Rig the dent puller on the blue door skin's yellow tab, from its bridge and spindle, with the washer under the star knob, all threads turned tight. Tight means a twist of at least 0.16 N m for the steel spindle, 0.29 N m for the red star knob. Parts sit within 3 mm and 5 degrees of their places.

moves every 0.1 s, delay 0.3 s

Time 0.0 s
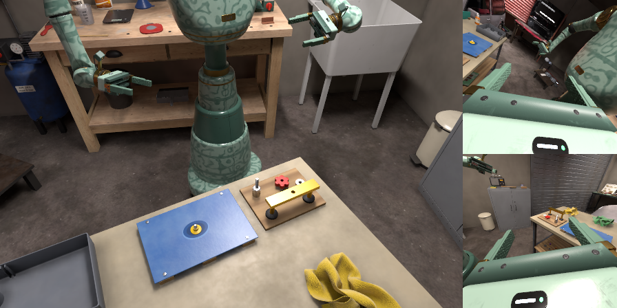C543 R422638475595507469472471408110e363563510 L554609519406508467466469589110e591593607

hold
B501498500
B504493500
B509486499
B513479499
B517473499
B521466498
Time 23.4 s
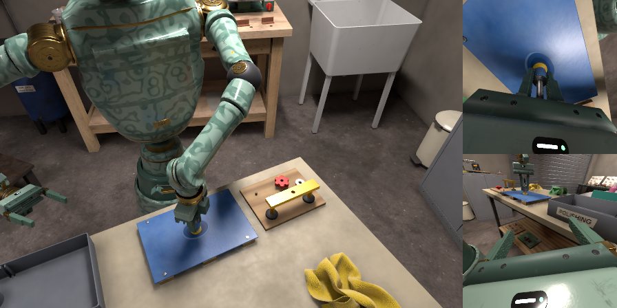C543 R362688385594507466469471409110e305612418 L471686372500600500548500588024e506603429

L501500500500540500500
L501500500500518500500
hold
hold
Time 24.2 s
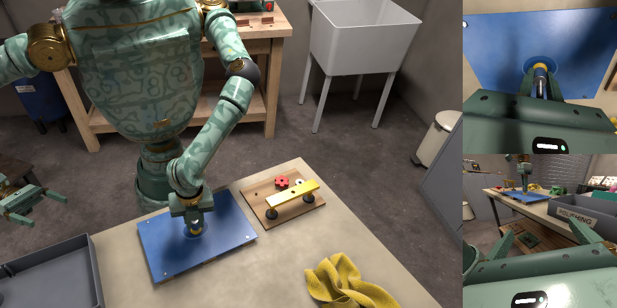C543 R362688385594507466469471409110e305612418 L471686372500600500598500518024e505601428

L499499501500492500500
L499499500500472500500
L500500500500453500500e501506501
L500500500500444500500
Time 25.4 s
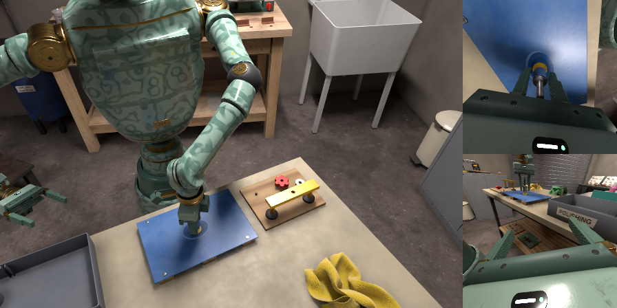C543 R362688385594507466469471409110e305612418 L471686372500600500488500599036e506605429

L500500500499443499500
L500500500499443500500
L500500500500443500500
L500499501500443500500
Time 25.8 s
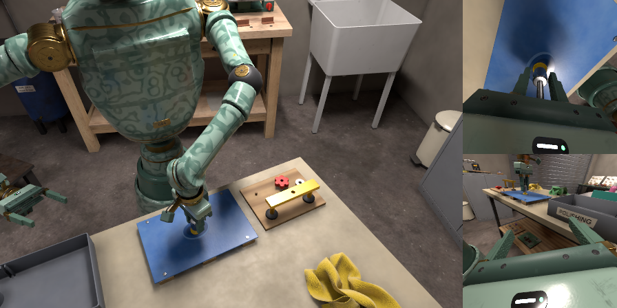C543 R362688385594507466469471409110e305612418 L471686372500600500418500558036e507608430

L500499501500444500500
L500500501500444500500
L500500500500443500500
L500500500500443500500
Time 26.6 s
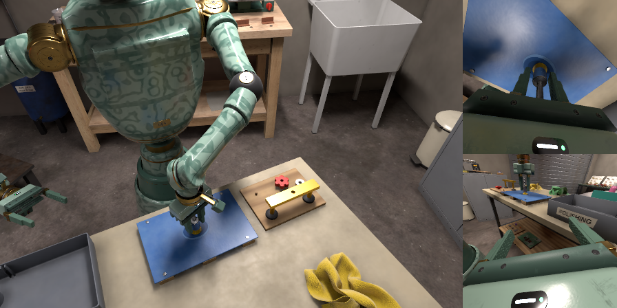C543 R362688385594507466469471409110e305612418 L471686372500600500460500409036e507613432

L500500500500443500500e498512504
L500499500500443500500
L500500501500450500500
L500500501500471500500
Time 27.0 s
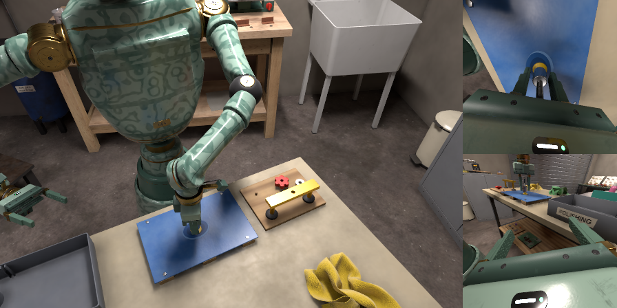C543 R362688385594507466469471409110e305612418 L471686372500600499530500405036e507617433

L500500501500490500500
hold
L500499500500501500464
hold
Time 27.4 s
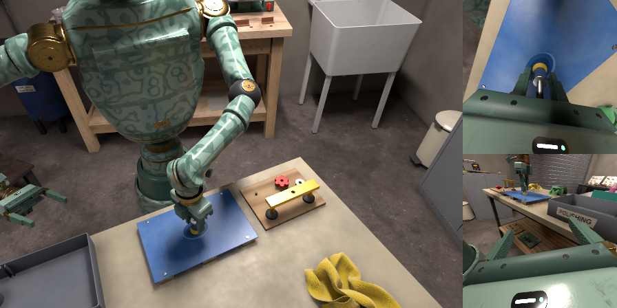C543 R362688385594507466469471409110e305612418 L471687372500600500577500436036e507620434

L500500500500500500500
hold
L500500500500507500500
L500500500500528500500
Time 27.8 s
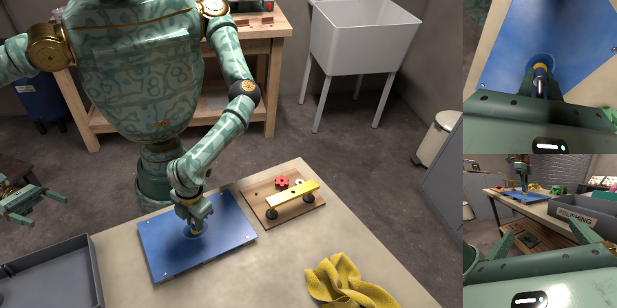C543 R362688385594507466469471409110e305612418 L471686372500600500577500436024e506619434

L500500500500547500500
L500500500500555500500
L500500500500556500500
L500500500500557500500
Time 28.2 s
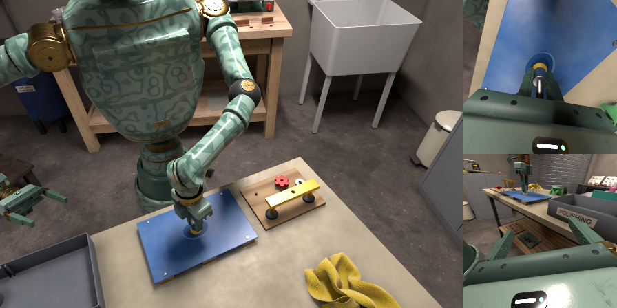C543 R362688385594507466469471409110e305612418 L471686372500600500558500418024e507618433

L500500500500557500500
L500500500500557500500
L500500500500557500500
L500500500500557500500
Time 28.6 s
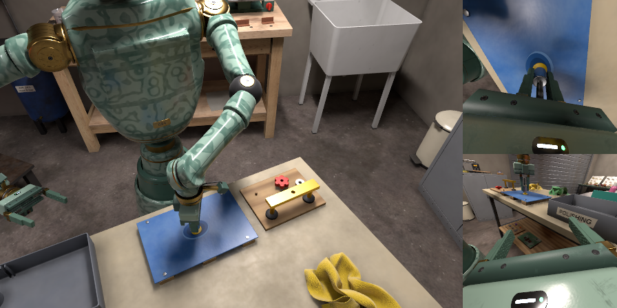C543 R362688385594507466469471409110e305612418 L471686372500600500479500402024e507614432

L500500500500556500500
L500500500500557500500
L500500500500557500500
L500500500500557500500
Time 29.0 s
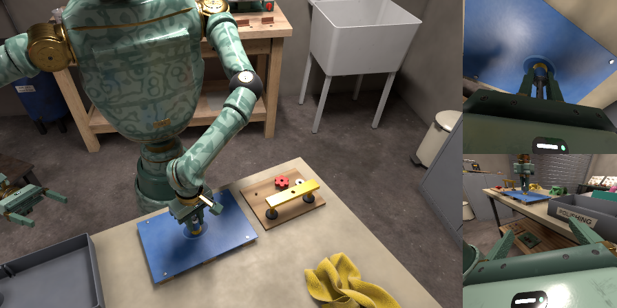C543 R362688385594507466469471409110e305612418 L471686372500600500414500450024e507610431

L500500500500556500500
L500500500500557500500
L500500500500557500500
L500500500500557500500
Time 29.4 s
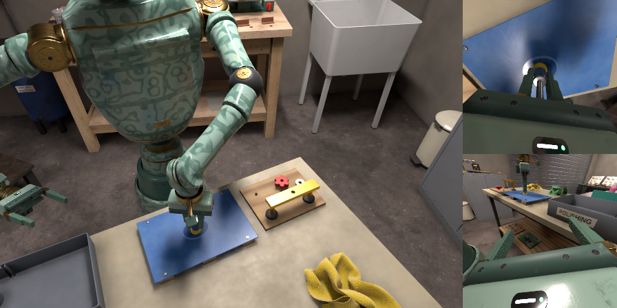C543 R362688385594507466469471409110e305612418 L471687372500600500405500530024e507607430

L501500500500557500500
L501500500500556500500
L501500500500556500500
L501500500500556500500
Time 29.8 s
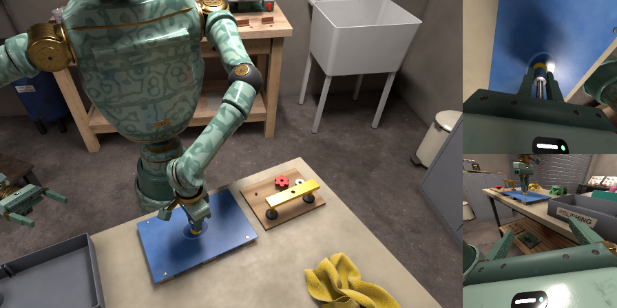C543 R362688385594507466469471409110e305612418 L471687372500600500458500591024e506605429

L501500500500557500500
L501500500500557499500
L501500500500557499500
L501500500500556500500
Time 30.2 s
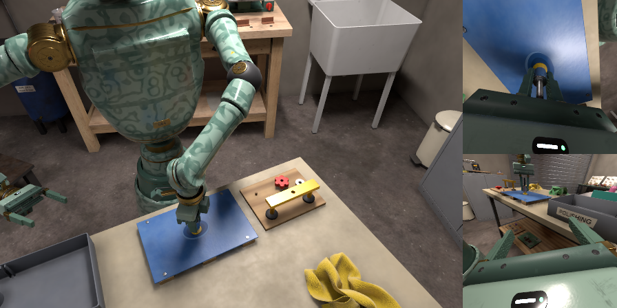C543 R362688385594507466469471409110e305612418 L471687372499600500538501592024e506603429

L501500500500550500500
L501500500500530499500
hold
hold
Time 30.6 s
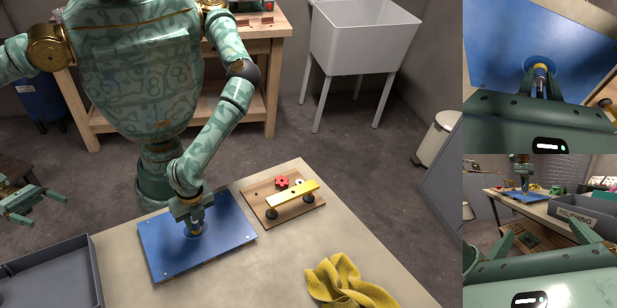C543 R362688385594507466469471409110e305612418 L471687372499600500594501535024e505602428

L501500500500500500512
hold
hold
hold
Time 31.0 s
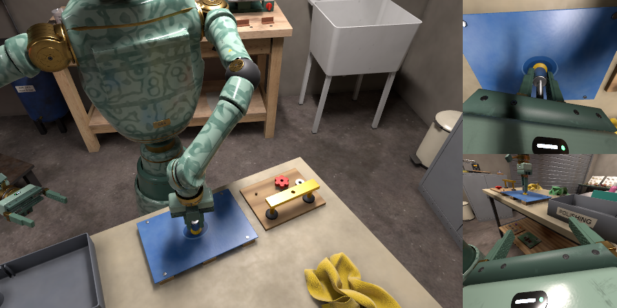C543 R362688385594507466469471409110e305612418 L471687372500600500598500519024e505601428

L499499501500499499500
L499499501500483500500e501504501
L500500500500461500500
L501500500500448500500
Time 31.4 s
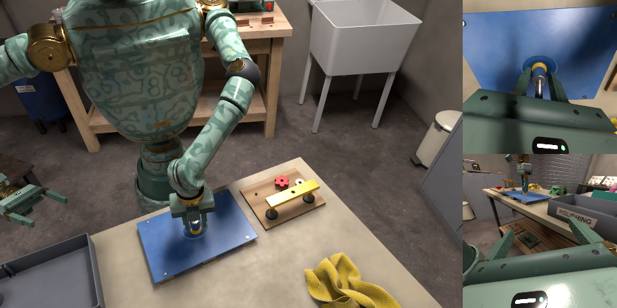C543 R362688385594507466469471409110e305612418 L471687372500600500598500519036e505601428

L500500500500444500500
L499499501499443500500
L500500501499443500500
L500500500500443500500
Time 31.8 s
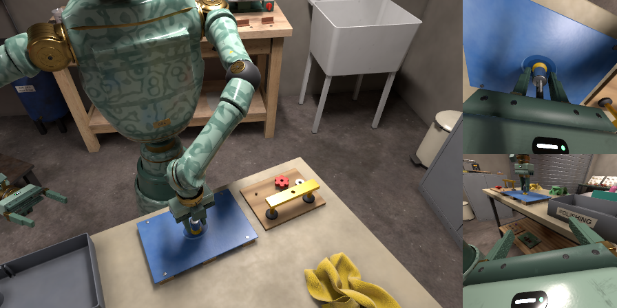C543 R362688385594507466469471409110e305612418 L471687372500600500573500568036e505603429

L500499500500443500500
L500499500500444500500
L501500501499444500500
L500500501500443500500
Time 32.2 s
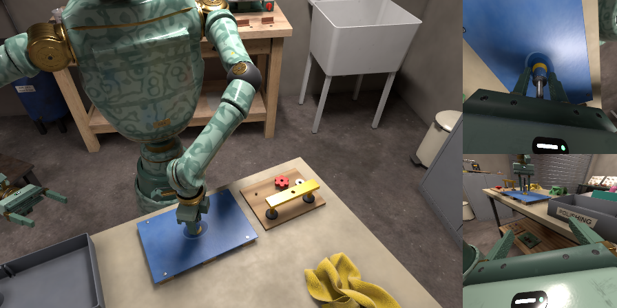C543 R362688385594507466469471409110e305612418 L471687372500600500498500600036e506605429

L500500500500443500500e502508503
L499499500500443500500
L500500501500443500500
L500499500499444500500
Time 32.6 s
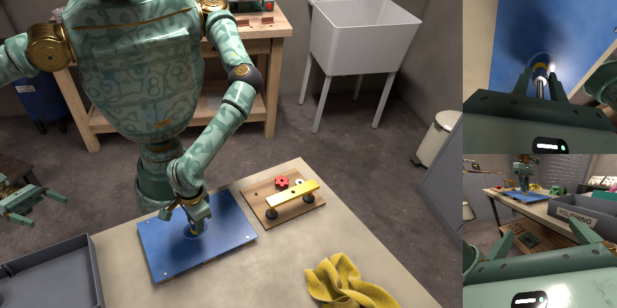C543 R362688385594507466469471409110e305612418 L471687372500600500418500558036e506607430

L500500500500443499500
L500500501500443500500
L500500501500443500500
L500499500500443500500
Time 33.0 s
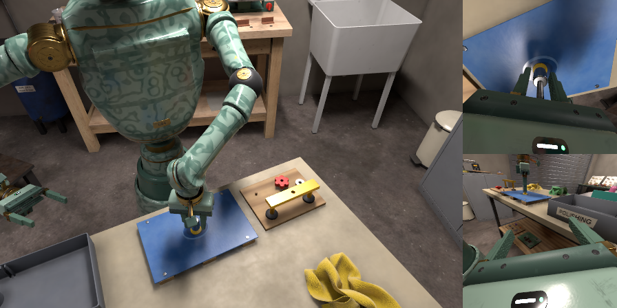C543 R362688385594507466469471409110e305612418 L471687372500600500402500478036e507610431

L500500501500444500500
L500500500500444499500
L500500500500443499500e498510503
L499500501500443500500
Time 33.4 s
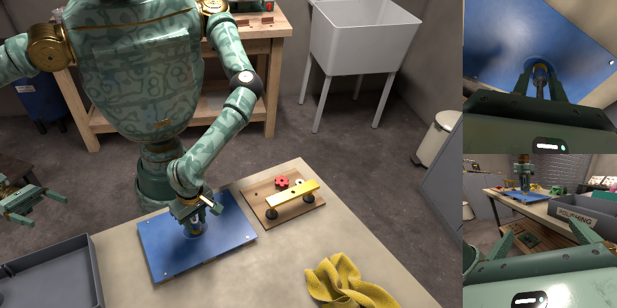C543 R362688385594507466469471409110e305612418 L471687372499600500441500419036e507613432

L500500501500443500500
L500499500500443500500
L500499500500444500500
L500500501500460500500
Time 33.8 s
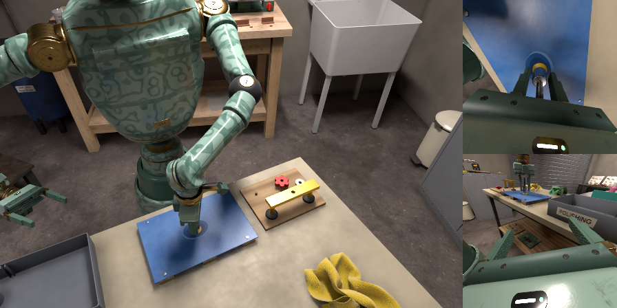C543 R362688385594507466469471409110e305612418 L471687372500600500520500402036e507617433

L500500501500482500500
hold
L500500500500500500464
hold
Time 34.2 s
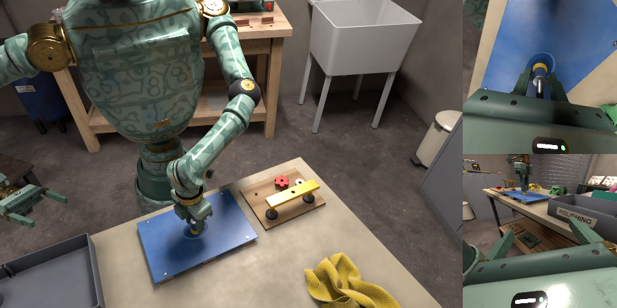C543 R362688385594507466469471409110e305612418 L471687372500600500577500436036e506619434

hold
hold
L500499500500501500500
L500499500500517500500
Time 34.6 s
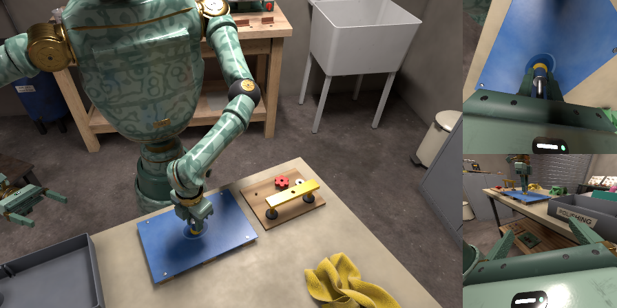C543 R362688385594507466469471409110e305612418 L471687372500600500577500437024e506619434

L500500500500539500500
L500500500500553500500
L500500500500556500500
L500500500500556500500
L500500500500557500500
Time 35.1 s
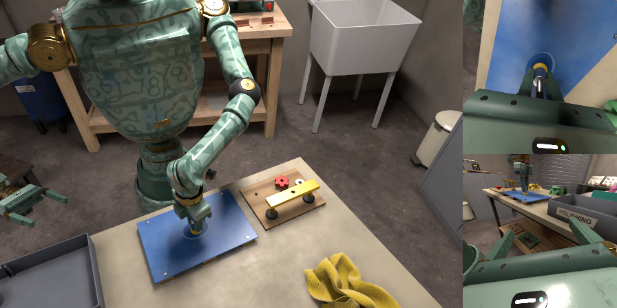C543 R362688385594507466469471409110e305612418 L471687372500600500549500413024e507617433

L500500500500557500500
L500500500500557500500
L500500500500556500500
L500500500500556500500
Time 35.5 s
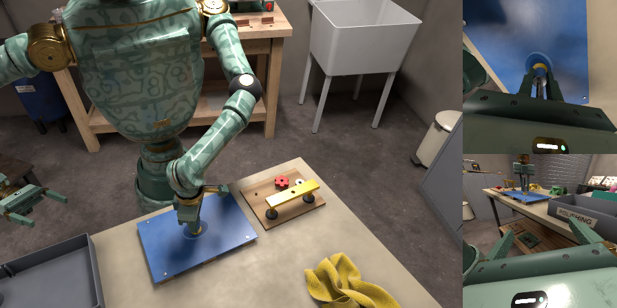C543 R362688385594507466469471409110e305612418 L471687372500600500459500409024e507613432

L500500500500557500500
L500500500500557500500
L500500500500557500500
L500500500500557500500
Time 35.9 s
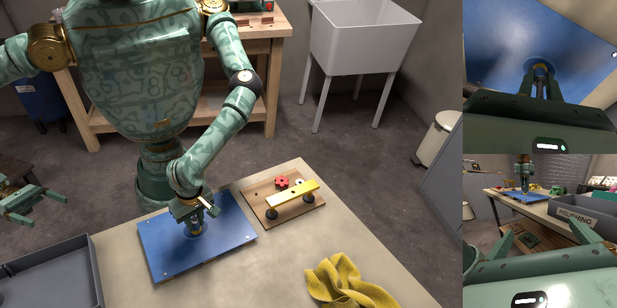C543 R362688385594507466469471409110e305612418 L471687372500600500409500459024e507610431

L500500500500557500500
L500500500500557500500e499498499
L500500500501557500500
L500500500501557500500
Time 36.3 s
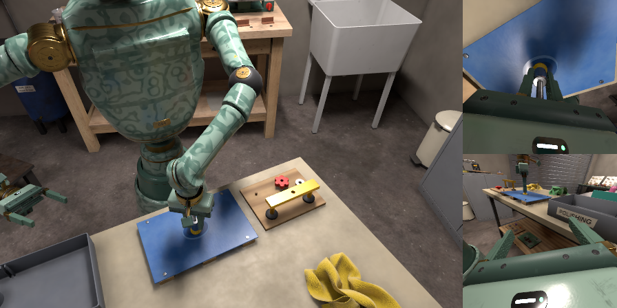C543 R362688385594507466469471409110e305612418 L471687372500600499408500540024e507607430

L500500500500557500500
L500500500500556500500
L500500500500556500500
L500500500500557500500
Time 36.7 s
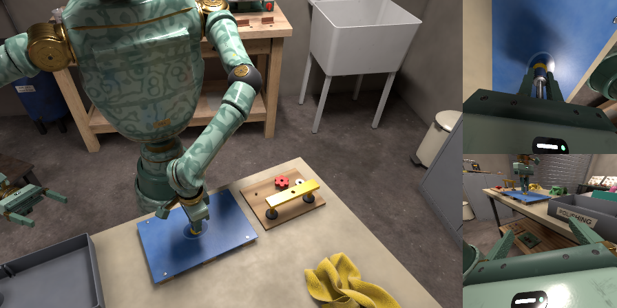C543 R362688385594507466469471409110e305612418 L471687372500600500468500595024e506605430

L500500500500557500500
L501500500500557500500
L501500500500557499500
L501500500500556499500
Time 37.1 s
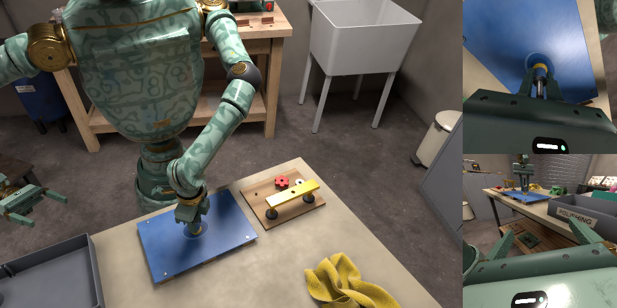C543 R362688385594507466469471409110e305612418 L471687372500600499548501588024e506603429

L501500500500540500500
L501500500500518499500
hold
hold
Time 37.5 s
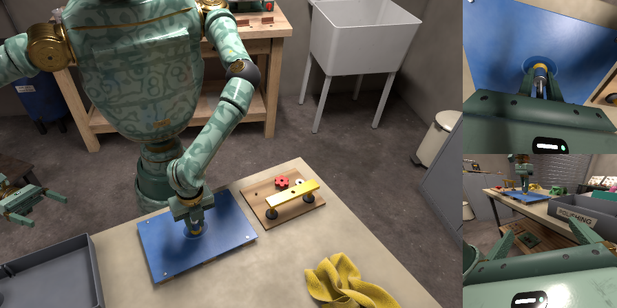C543 R362688385594507466469471409110e305612418 L471687372499600500596501526024e505602429

L501500500500500500512
hold
hold
hold
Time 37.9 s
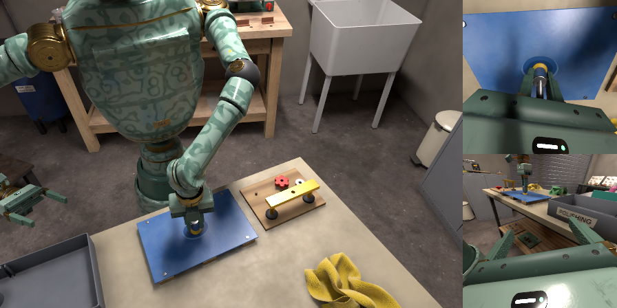C543 R362688385594507466469471409110e305612418 L471687372499600500598501518036e505602429

L499499501500493499500
L500499501500472499500
L500499500500453500500
L500500500500445500500
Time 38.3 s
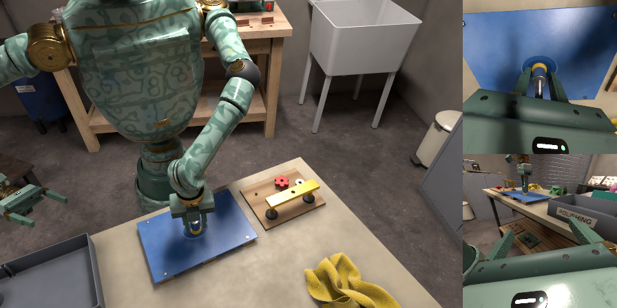C543 R362688385594507466469471409110e305612418 L471687372500600500598500519036e505602429

L500500500500443500500
L500500501499443500500e504507502
L500500501499443500500
L500500501500443500500
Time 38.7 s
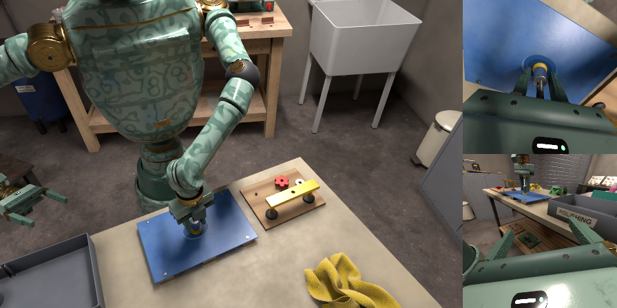C543 R362688385594507466469471409110e305612418 L471687372500600500565500576036e505603429

L500499500500443500500
L500500500499444500500
L500500501499443500500
L500500501500443500500
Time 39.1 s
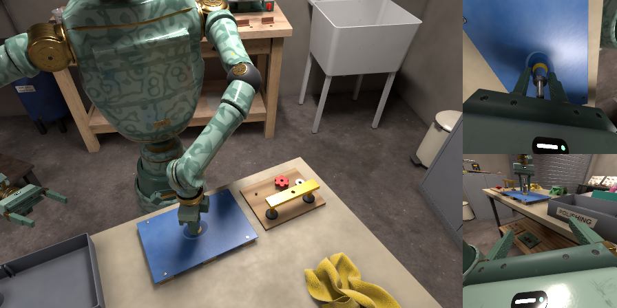C543 R362688385594507466469471409110e305612418 L471687372500600500488500599036e506606429

L500499500500443500500
L500500500500443500500
L500500500499443500500
L500499501499444500500
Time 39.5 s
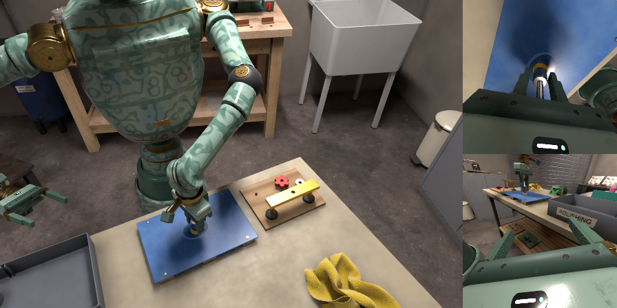C543 R362688385594507466469471409110e305612418 L471687372500600500418500558036e506607430

L500499501500443500500
L500500501500444500500
L499500500500443500500e499510503
L500499500500444500500
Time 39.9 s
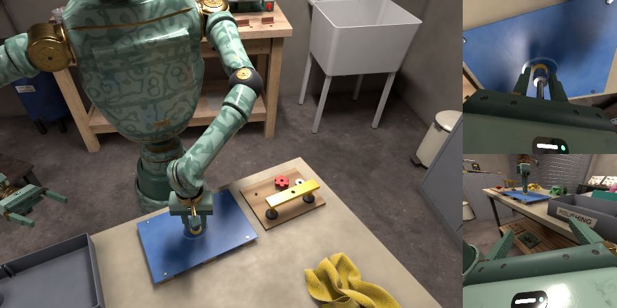C543 R362688385594507466469471409110e305612418 L471687372500600499402500479036e507610431

L500500501500443500500
L500500500500443500500
L500500500500443500500
L500500500500444500500
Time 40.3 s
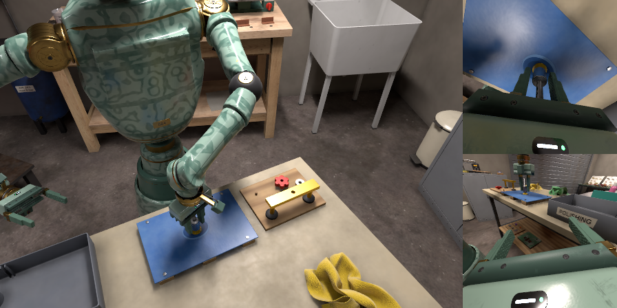C543 R362688385594507466469471409110e305612418 L471687372500600500450499414036e507613432

L500500501500443500500
L500499501500443500500
L500499501500450500500
L500500501500471500500
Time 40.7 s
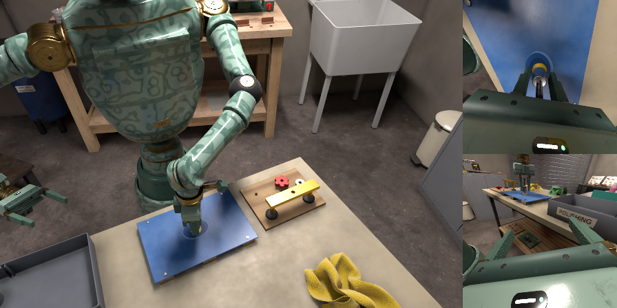C543 R362688385594507466469471409110e305612418 L471687372500600500530500405036e507617433

hold
hold
L499500500500500500464
hold
